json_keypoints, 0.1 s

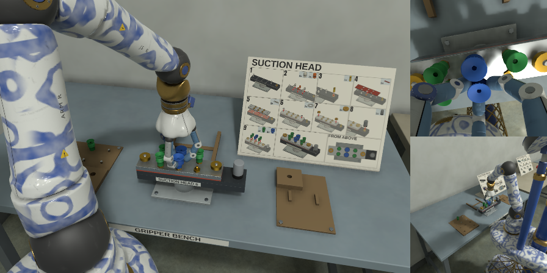R 378 -137 968, 1 -1 -100, -77 -64 0, 24, tips 0 -20 146, 18 10 146, -17 10 146. Base. Camera -243 -196 1494, 81 -1 -59, 0 -100 1
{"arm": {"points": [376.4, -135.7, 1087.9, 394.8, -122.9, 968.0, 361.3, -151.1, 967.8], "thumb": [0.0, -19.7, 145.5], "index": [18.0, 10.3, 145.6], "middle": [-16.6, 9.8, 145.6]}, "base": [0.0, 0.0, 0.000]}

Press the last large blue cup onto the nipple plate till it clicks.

{"arm": {"points": [376.3, -135.7, 1084.9, 394.4, -123.1, 965.0, 361.8, -150.6, 964.8], "thumb": [0.0, -20.7, 145.5], "index": [19.0, 10.3, 145.6], "middle": [-17.6, 9.8, 145.5]}}
